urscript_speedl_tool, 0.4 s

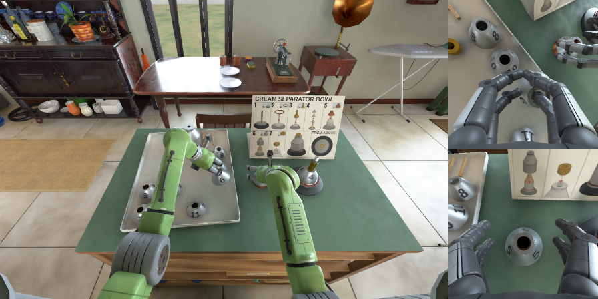R 164 632 487, -3 71 71, 100 0 4, 109, tips 19 -63 147, 18 62 147, -18 62 147, -18 -63 147. L -35 601 479, 44 86 27, 78 -21 -59, 0, tips 18 6 146, 18 -8 146, -18 -10 146, -18 9 145. Base. Camera 693, 0 72 70, 100 0 0

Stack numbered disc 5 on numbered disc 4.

speedl(in_tool([-0.010, 0.001, 0.009, 0.00, 0.00, 0.00]), a=5) # right
rq_move(38) # right
set_thumb([0.000, 0.008, 0.000]) # right
set_index([0.000, -0.005, 0.000]) # right
set_middle([0.000, -0.005, 0.000]) # right
set_ring([0.000, 0.005, 0.000]) # right
speedl(in_tool([0.000, 0.000, 0.000, 0.00, 0.00, 0.00]), a=5) # left
rq_move(255) # left
set_thumb([0.000, 0.000, 0.000]) # left
set_index([0.000, 0.000, 0.000]) # left
set_middle([0.000, 0.000, 0.000]) # left
set_ring([0.000, 0.000, 0.000]) # left
set_base([0.000, 0.000, 0.000])
